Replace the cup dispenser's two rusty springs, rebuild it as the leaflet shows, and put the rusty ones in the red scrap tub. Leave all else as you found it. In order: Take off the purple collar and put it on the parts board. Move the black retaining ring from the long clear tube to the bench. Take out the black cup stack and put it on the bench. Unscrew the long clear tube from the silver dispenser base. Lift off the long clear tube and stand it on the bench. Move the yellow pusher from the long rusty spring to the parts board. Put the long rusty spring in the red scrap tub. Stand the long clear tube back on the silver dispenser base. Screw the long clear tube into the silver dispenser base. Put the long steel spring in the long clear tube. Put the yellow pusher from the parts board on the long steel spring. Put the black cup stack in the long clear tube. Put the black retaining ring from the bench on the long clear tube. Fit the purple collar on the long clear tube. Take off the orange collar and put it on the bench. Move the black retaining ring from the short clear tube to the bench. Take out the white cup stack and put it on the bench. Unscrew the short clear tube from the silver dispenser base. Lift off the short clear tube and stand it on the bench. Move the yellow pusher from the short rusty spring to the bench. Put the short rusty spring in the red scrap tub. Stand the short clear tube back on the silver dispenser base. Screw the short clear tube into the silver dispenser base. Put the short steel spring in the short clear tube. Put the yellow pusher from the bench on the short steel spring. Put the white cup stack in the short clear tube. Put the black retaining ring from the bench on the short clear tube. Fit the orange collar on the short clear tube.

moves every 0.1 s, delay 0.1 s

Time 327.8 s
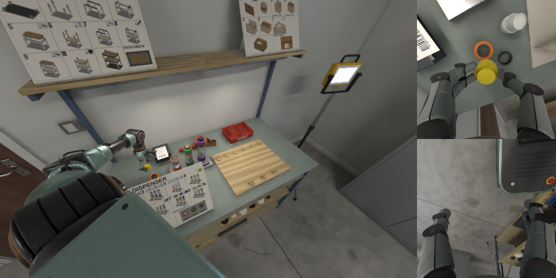C544 R556765193512599509421504562126t500425646i512574647m488574647e535630173 L405677378499599490499490401035t500527645i512475646m488475647e394592310 E535543

L547469518497500499500
L547474518498500500500
L549480519498500500500
L550485519498500500500
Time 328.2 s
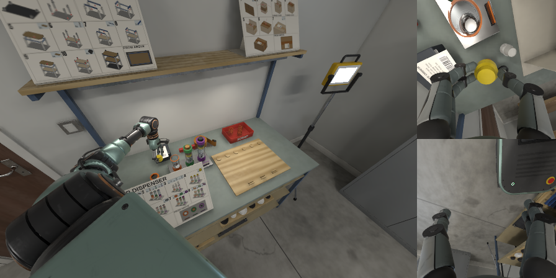C544 R556765193512599509421504562126t500425646i512574647m488574647e535630173 L425665386500599486499486401035t500527645i512475646m488475647e404597316 E535543

L544496516498500501500
L536506513
L522511506
L509512501500500500500
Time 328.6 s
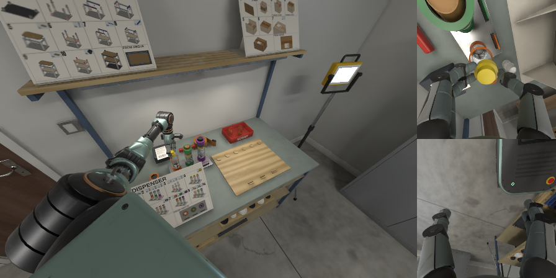C544 R556765193512599509421504562126t500425646i512574647m488574647e535630173 L441665393500599483499483401035t500527645i512475646m488475647e423604324 E535543

L501508499
hold
hold
hold
